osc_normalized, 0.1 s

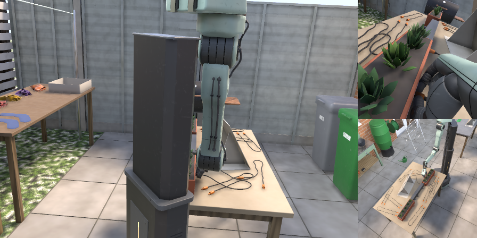R 375 432 27, -23 17 -96, 60 80 0, 0, tips 19 42 128, 24 67 131, 8 54 76, -13 52 67. Base. Camera -527 -732 803, 52 80 -30, 84 -53 5

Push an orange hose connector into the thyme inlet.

[0.037, -0.025, -0.006, 0.000, 0.000, 0.000, 1.00, -0.020, -0.068, 0.044, -0.019, 0.069, 0.050, 0.000, 0.000, 0.000, 0.000, 0.000, 0.000, -0.001, 0.000, 0.003]
